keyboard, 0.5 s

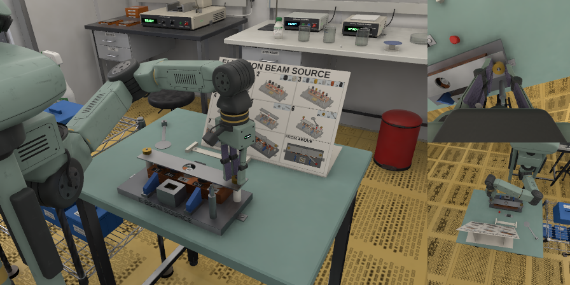R 30 496 725, 0 100 0, 62 -1 -79, 24. Base. Camera 595, -2 49 87, 100 5 0

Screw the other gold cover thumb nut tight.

> e5 x10
